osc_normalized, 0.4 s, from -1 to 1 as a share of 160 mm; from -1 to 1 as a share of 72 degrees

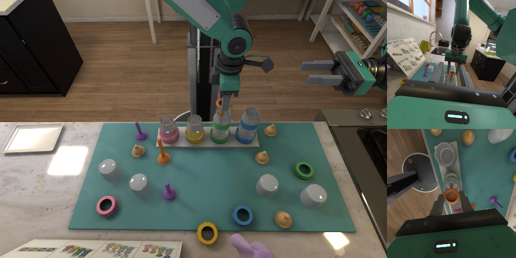R 450 48 198, 0 -1 -100, 100 0 0, 40. L 480 240 327, 0 -100 1, -100 0 0, 40. Base. Camera 905 -28 668, -60 -3 -80, -2 100 -2

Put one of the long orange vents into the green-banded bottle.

[0.000, -0.004, -0.172, 0.000, 0.000, 0.000, 0.38, 0.000, 0.000, 0.000, 0.000, 0.000, 0.000, 0.27, 0.000, 0.000, 0.000]
